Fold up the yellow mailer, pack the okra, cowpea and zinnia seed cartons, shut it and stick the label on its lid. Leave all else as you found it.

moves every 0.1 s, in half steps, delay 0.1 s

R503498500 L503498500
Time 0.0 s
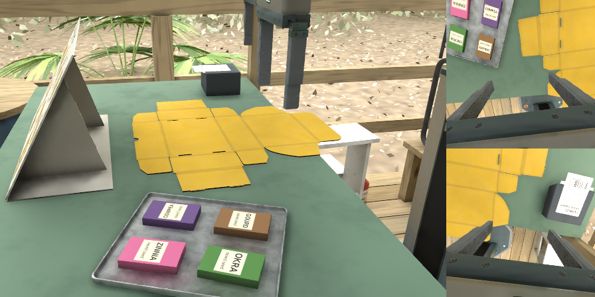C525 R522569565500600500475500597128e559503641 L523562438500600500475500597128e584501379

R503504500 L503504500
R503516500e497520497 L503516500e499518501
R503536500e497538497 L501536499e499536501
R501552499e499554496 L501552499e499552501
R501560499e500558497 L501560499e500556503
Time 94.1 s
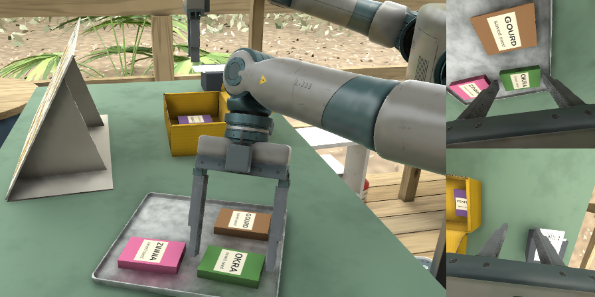C525 R478577567500600500483500599060e547531612 L503606375489591459597500474103e569542341

hold
L501498501500500500473
hold
hold
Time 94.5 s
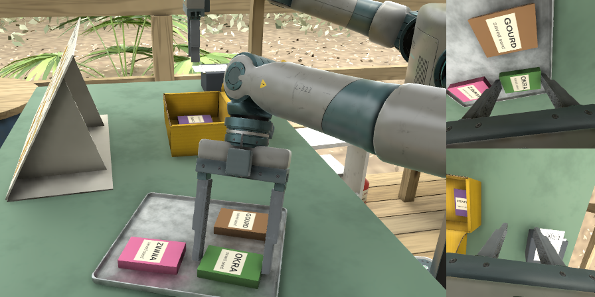C525 R478577567500600500483500599060e547531612 L503607375489591459596500474087e569542341

hold
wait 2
L503484500
L503468503
L501442510e491476508
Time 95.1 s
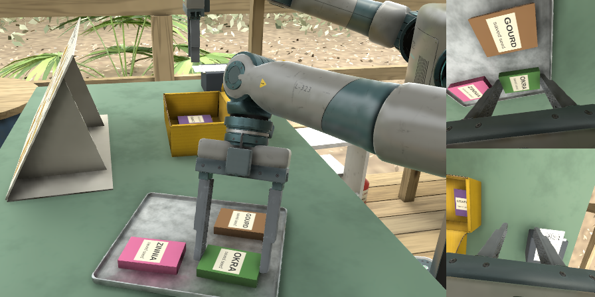C525 R478577567500600500483500599060e547531612 L503606375489591459596500474086e569542341

L498426524499498501500e480464516
L494426561499494501500e451448538
L488440599500490500500e421440559
L481454632500486500500e399422586
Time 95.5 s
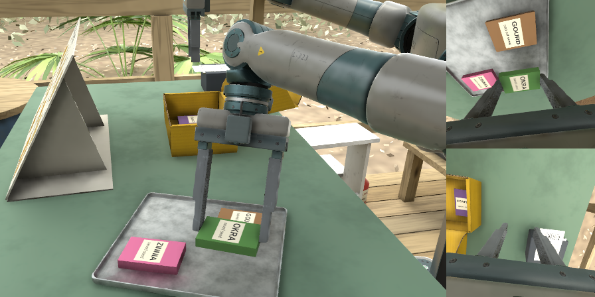C525 R478577567500600500483500599060e547531612 L502595381489591459597501476086e566537343

L479464648500484500500e393418602
L479468656500484500500e397406621
L480470658500484500500e402418630
L480470658500484500500e407432635
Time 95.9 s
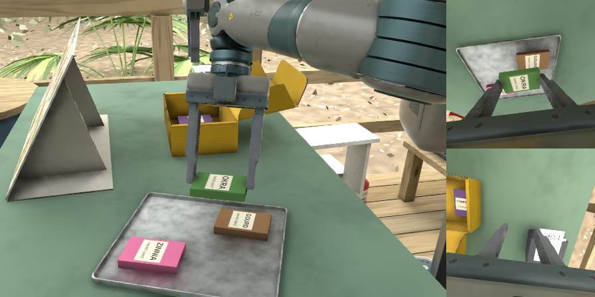C525 R478577567500600500483500599060e547531612 L498589406493590458599500485086e549523359

L480470658501484501500e417444640
L479470659503484500500e431438649
L479470659501484501500e441442654
L479474659501484501500e445460655
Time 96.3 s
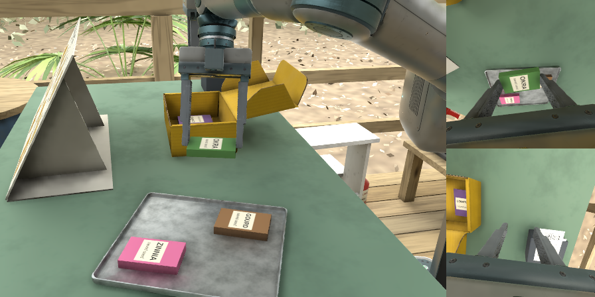C525 R478577567500600500483500599060e547531612 L494584433498590457600500495086e535511384

L477482658501486501500e446480654
L477492658501486501500e451498655
L477498658501486501500e458508657
L479502659501484501500e465518659
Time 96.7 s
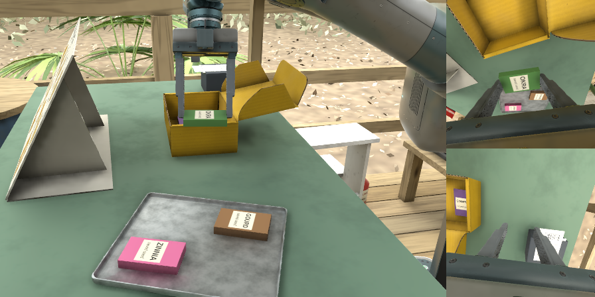C525 R478577567500600500483500599060e547531613 L490581461502590457600500504086e526505410

L479504659501484501500e473524662
L479504654501486501500e482530662
L481504644501488501500e490536654
L485502613501490501500e497534626
